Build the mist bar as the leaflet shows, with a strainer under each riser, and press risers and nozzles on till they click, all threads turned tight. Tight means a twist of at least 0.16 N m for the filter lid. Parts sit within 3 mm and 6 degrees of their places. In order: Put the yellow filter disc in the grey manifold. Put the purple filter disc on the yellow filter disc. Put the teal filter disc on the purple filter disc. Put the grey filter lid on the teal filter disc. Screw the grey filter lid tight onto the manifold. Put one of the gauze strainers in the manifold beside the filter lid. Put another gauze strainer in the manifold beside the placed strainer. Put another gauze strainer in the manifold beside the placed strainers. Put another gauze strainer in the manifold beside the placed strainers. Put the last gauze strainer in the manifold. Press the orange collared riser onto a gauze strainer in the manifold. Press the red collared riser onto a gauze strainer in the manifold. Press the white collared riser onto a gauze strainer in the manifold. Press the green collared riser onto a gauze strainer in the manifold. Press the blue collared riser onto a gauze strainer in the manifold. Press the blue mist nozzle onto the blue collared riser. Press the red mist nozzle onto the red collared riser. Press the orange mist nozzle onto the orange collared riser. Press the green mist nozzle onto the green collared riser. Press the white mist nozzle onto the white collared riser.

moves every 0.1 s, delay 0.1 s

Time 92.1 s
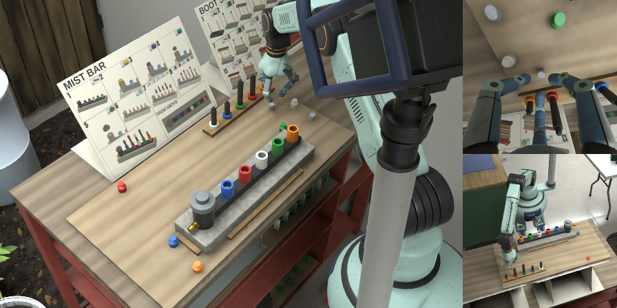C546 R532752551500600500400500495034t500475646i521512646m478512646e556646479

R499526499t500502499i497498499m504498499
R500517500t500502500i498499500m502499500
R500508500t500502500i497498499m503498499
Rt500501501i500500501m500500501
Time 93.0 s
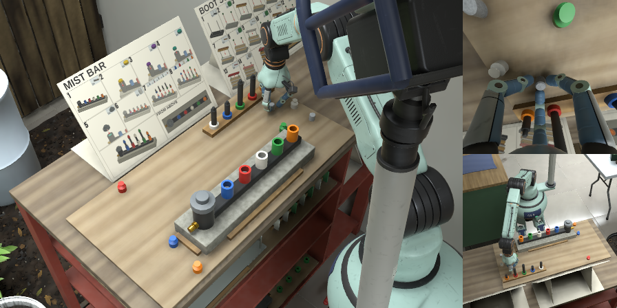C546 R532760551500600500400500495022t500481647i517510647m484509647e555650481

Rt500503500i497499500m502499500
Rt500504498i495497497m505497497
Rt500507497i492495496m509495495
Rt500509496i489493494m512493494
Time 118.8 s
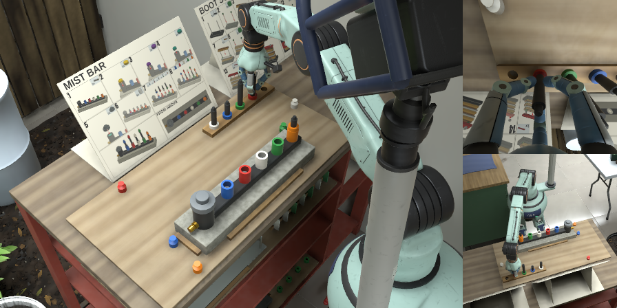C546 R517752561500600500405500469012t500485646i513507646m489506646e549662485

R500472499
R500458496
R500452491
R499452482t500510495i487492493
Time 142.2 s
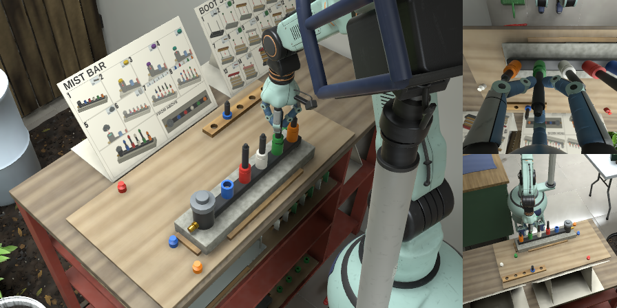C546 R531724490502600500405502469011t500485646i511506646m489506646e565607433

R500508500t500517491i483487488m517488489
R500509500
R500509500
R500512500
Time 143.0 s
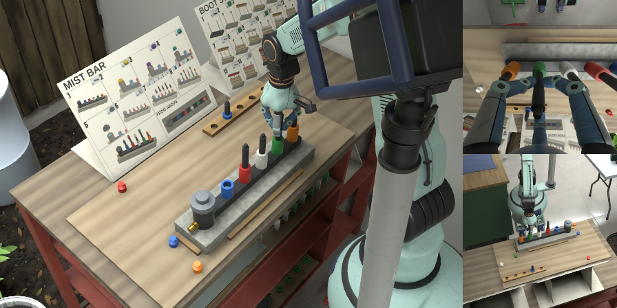C546 R531727490502600500405502469010t500485645i511506644m490505644e564608434

R500504500
R500498500
R500497500
hold
hold
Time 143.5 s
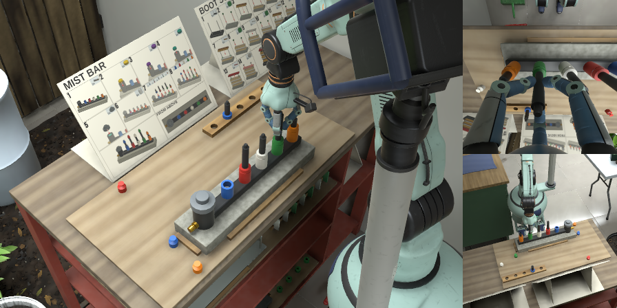C546 R531727490502600500405502469011t500484646i511506645m490505645e565608434

R500500500
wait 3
Rt500514493i483491489m516491490
Rt500506497i492496496m507496496
Rt500499500i501500500m499500500
Rt500497500i502501500m498501500
Rt500496500i504502500m496502500
Rt500494500i507504500m493504500
Rt500496501i506504501m493505501
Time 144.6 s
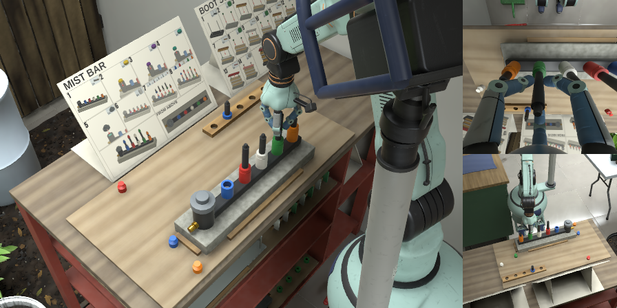C546 R531727490502600500405502469021t500479646i516508645m486508645e565608434

hold
R500499500
R500489500m499501501
R500475500t500499500i501501500m498501501
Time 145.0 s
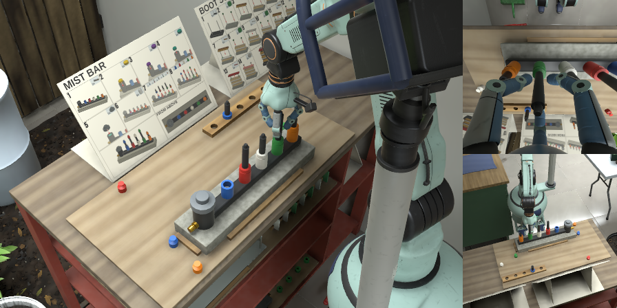C546 R531725490502600500405502469029t500477647i520511646m481511646e565607433

R500461500
R500454501i501501500m499500500
R493461512
R483476525
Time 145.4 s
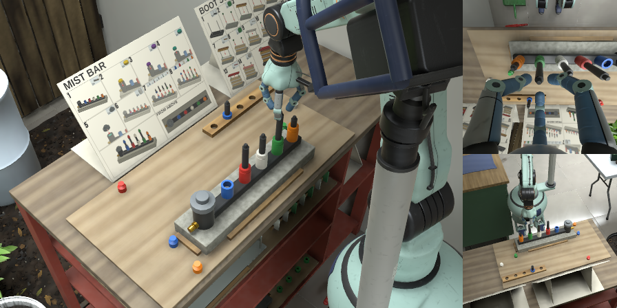C546 R530707492501600500405501469032t500476647i521512646m479512647e569605426

R476496536
R473512540
R473521540
R474524538501501501500
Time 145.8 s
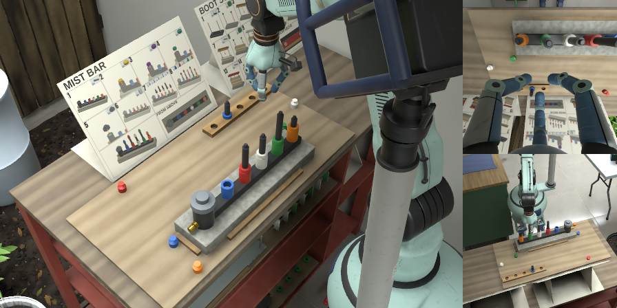C546 R519710508502600499405502469032t500476647i521512646m479512647e560612441

R475527538
R476529537501500501500
R476531536
R476533535
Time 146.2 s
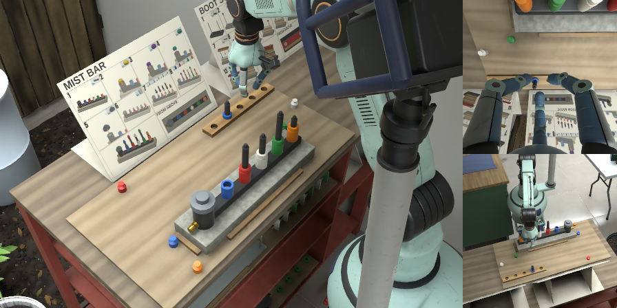C546 R509721524502600499405501470032t500476647i521512646m479512647e550625456

R477535534
R478536532501500501500
R482534526
R488530518
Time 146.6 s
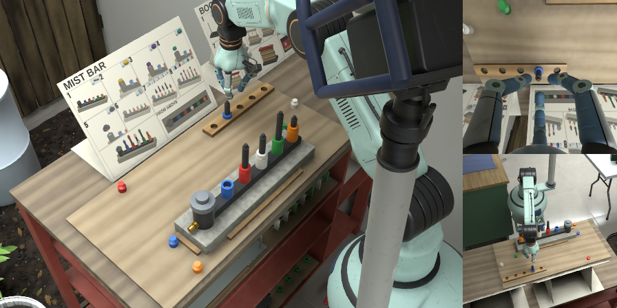C546 R500736537501600499405501470032t500476647i521512646m479512647e543642469

R494520509
R498508503
R499501501501500501500
hold
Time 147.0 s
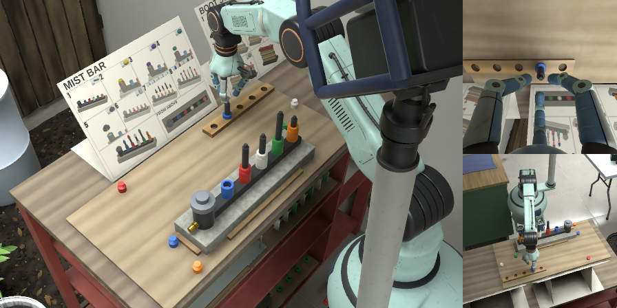C546 R498741539501600500405501470032t500476647i521512646m479512647e541646471

R500501500
R500508500
R499518499
R499525499500499501500
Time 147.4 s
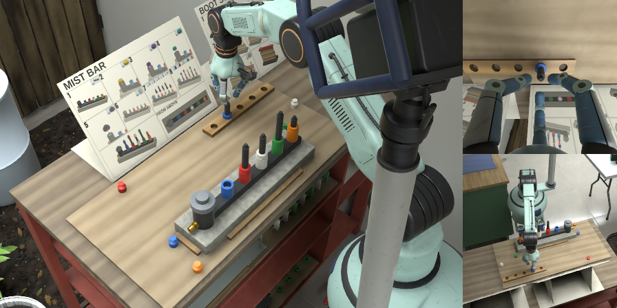C546 R498744539500600500405500470032t500476647i521512646m479512647e541647472

R500525500t500503500i498499500m503499500
R500521500500500500500t500504499i496498499m504498499
R500516500t500503500i498499500m502499500
R500510500t500504498i495497498m505497498
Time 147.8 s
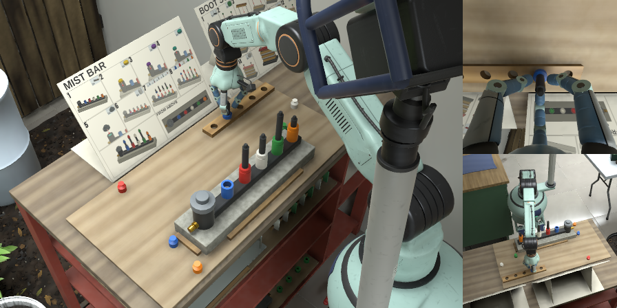C546 R498754539500600500405500469026t500479646i518510646m482510646e540652474

Rt500500501i500500501m500500501
hold
Rt500501501i499500501m501499501
Rt500505500i496498500m504498500
Rt500506500i495497500m505497500
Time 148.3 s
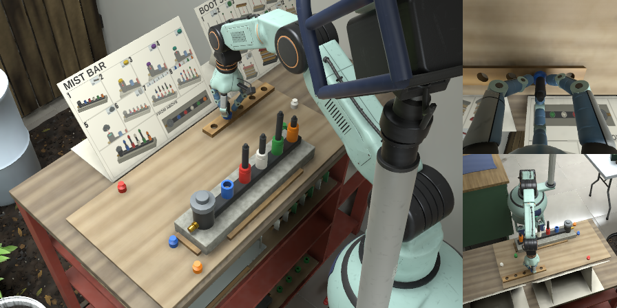C546 R498755539500600500405500469023t500481647i517510647m483510647e539652474

Rt500506500i496497500m505497500
Rt500502500m502499500
Rt500505498i494496497m506497497
Rt500509495i488493493m512493493
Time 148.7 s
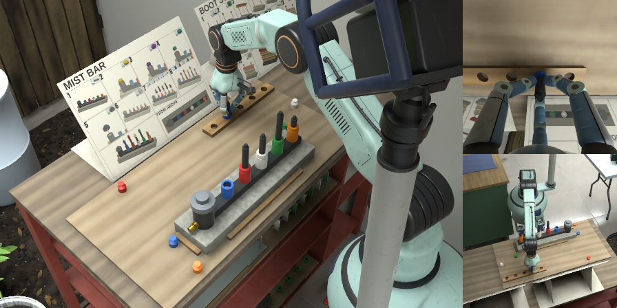C546 R498754539500600500405500469015t500485647i514508647m487508647e539652474

Rt500513492i483490489m516491489
Ri484491490m515491490
Rt500512494
Rt500509496i488493493m511494494
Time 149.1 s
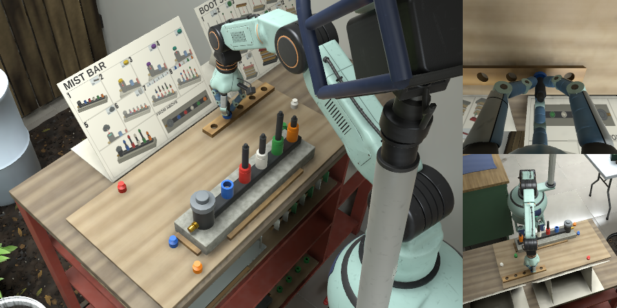C546 R498754539500600500405500469011t500487646i513507646m489506646e539652474

hold
hold
R500485500
R500470497
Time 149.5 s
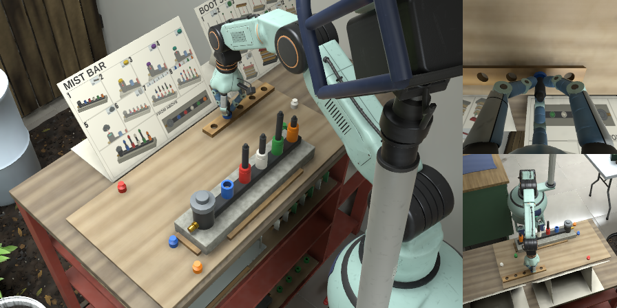C546 R498754539500600500405500469012t500486646i513507646m488506646e540651473

R500460486
R500458473
R500459464t500510495i487492492m512494493
R501463458t500512494i485491491m514492492
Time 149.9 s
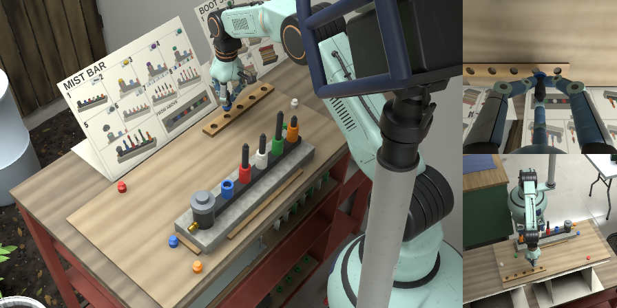C546 R498737531500600501405500469012t500486646i513507646m488506646e543636464

R501468455t500513493i483490489m515491490
R501470453t500514493i482490489m516491490
R500473452
R500475450
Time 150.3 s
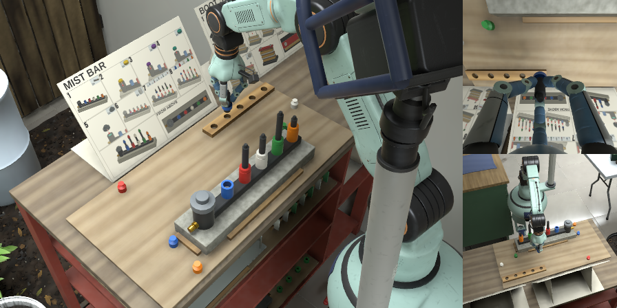C546 R498723512499600501405500469011t500486646i512507646m488506646e548621448

R501478449
R501481447
R501486446
R500489445
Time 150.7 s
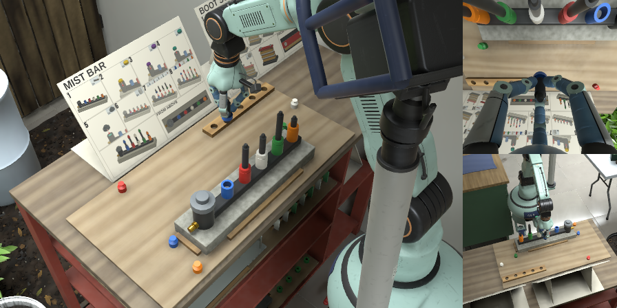C546 R498714490500600501405500469011t500487646i512507646m489506646e555611433

R500494445
R500500446
R500510447
R500521453
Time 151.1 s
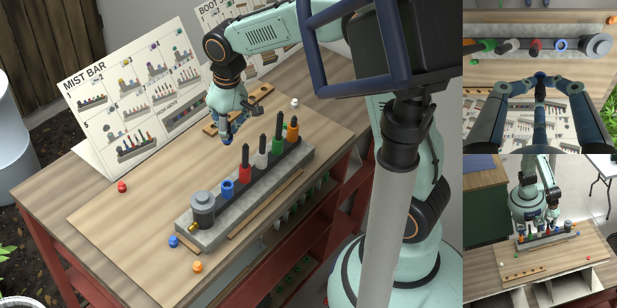C546 R498713466500600501405500469011t500487646i512507646m489506646e561606423

R500528468
R500529484
R500519494
hold
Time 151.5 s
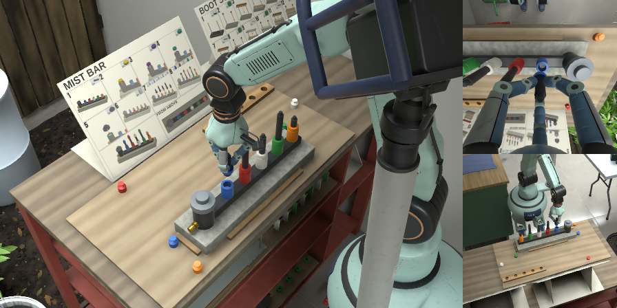C546 R499724454500600500405500469011t500487646i512507646m489506646e559607423

Rt500511494i485491490m514493492
R500500500t500509496i488492493m511495495
R499501500
R499505499499500499500m511495494
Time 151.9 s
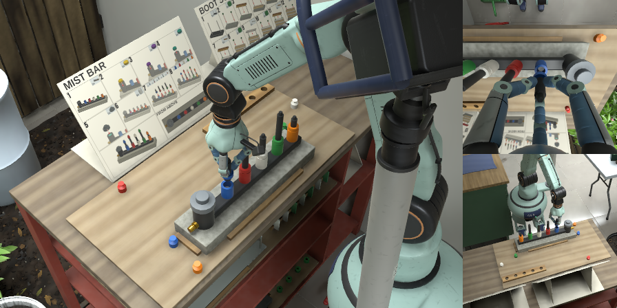C546 R499724454500600500405500469012t500486646i513507646m488507646e558607423

R499509499497500498500
R499510499498500498500
R499509500
R500508500
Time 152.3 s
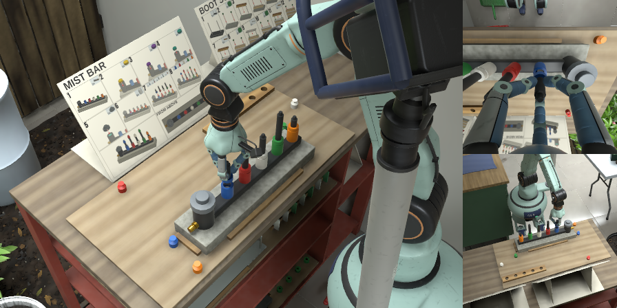C546 R498728453502600498405501469012t500486646i513507646m488507646e555608425

R501508500
hold
hold
R500500500
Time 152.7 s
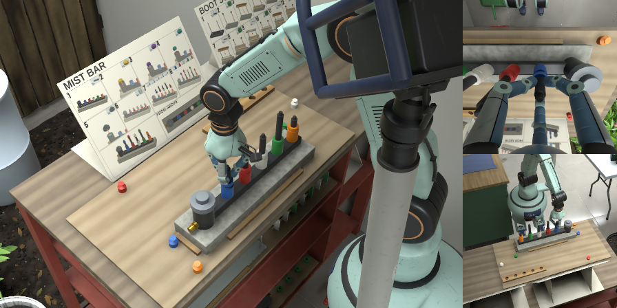C546 R498730454502600498405501469012t500486646i513507646m488507646e554609425

hold
R500501500t500511495i487492492m511494494
R500504500t500511494i486492491m512493493
R500507500
R500509500
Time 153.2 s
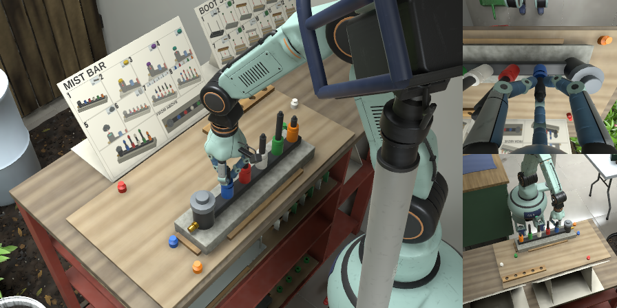C546 R498732453502600498405501469012t500487646i513507646m489507646e553609426

R500509500
R500512500t500512494i484490490m514493492
R499514500t500514493i482490489m517490489
R500513500t500515492i480489488m518490488
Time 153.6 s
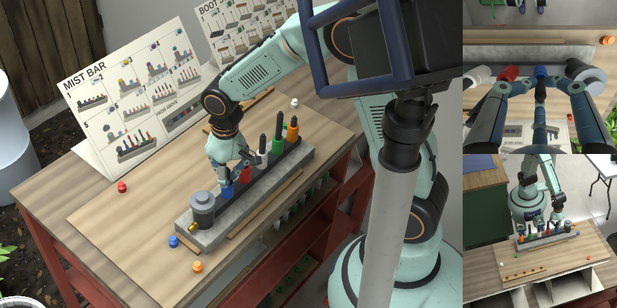C546 R498733454502600498405501469011t500487645i513507644m490506644e552610426

R500512500m517490489
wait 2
R500504500
R500497500
R500497500
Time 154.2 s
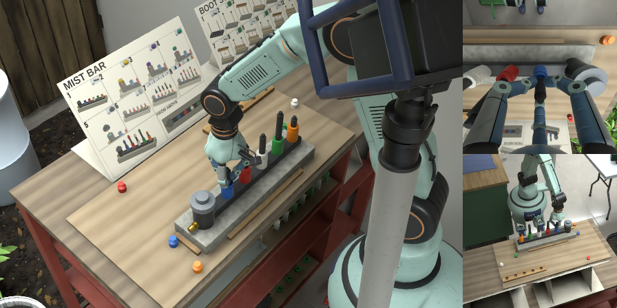C546 R498733454502600498405501469011t500486645i513507645m490505644e552610426

Rt500513494i482491491m515492492
Rt500515492i481490489m517491490
Rt500516492i480489488m518490489
Rt500512494i484491491m514492491
Rt500504498i494497497m505497497
Rt500499500i501501500m499501500
Rt500497500i503502500m497502500
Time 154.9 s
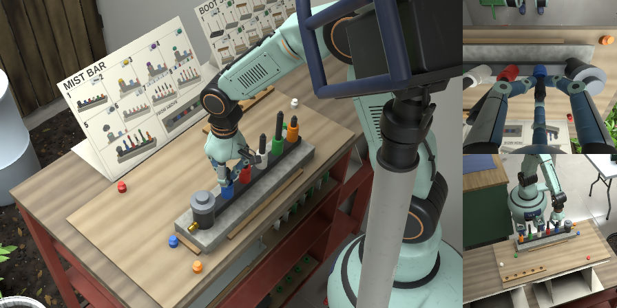C546 R498733454502600498405501469013t500485646i514507646m489506645e553609426

Rt500495500i504502500m496502500
Ri503502500m497502500
Rt500497500i501501500m497502500
Rt500498500i501501500m497502501
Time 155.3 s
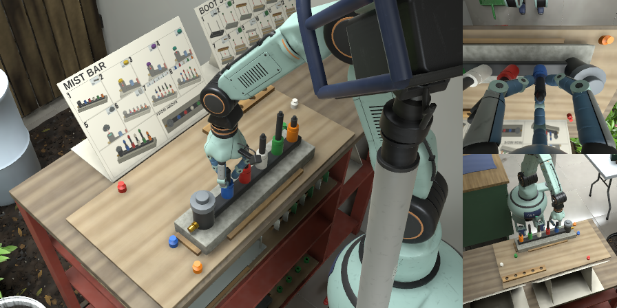C546 R498732454502600498405501469022t500480646i518509646m485508645e553609426

R500498500t500498500m497502501
R500487500i501501500m497502501
R500474499t500494500i505504501m494504501
R497464496500503500500
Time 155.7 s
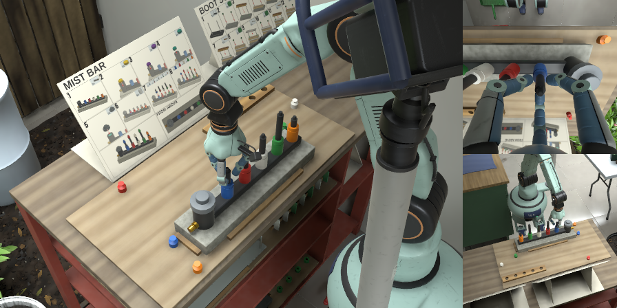C546 R498727454502600498405501469028t500477646i519511646m481511646e556608424

R491459492500506500500
R480465484500509500500i502501500m498501500
R470476476500511500500
R463489472500513500500i501500500
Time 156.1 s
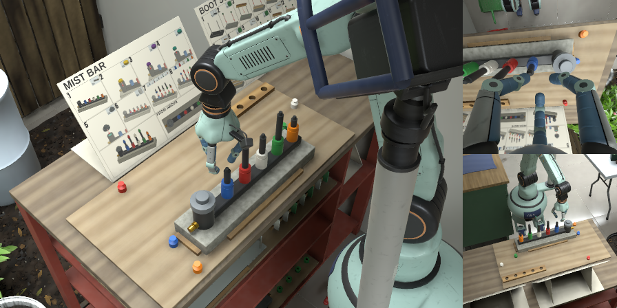C546 R490712447501600498402501481037t500473646i523513646m477513646e559606420

R462500471500513500500
R463511471500513500500
R466520472501513501500
R470530476501513501500
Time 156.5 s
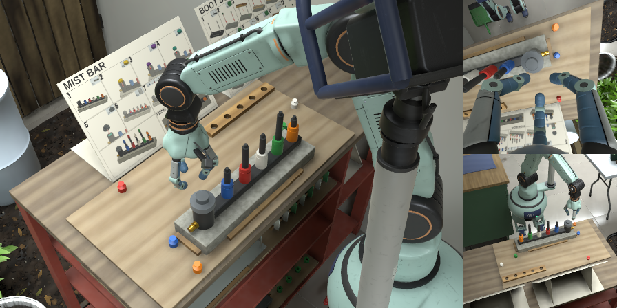C546 R475716435501600499400501501037t500473646i523513646m477513646e548610419

R474537480500513501500
R480542485500513501500
R485546489501513501500
R491549493501513501500
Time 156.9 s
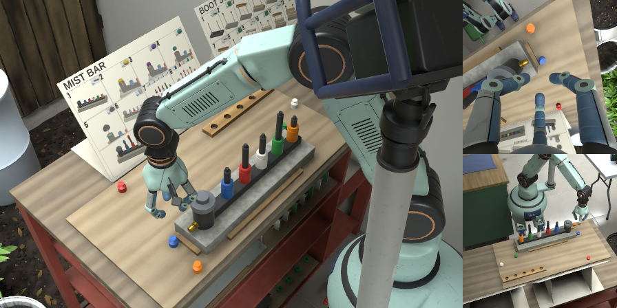C546 R465733427501600500402501521037t500473646i523513646m477513646e534618419

R495548496500512501500
R498541498500510501500
R499532499501508501500
R500519500501505501500
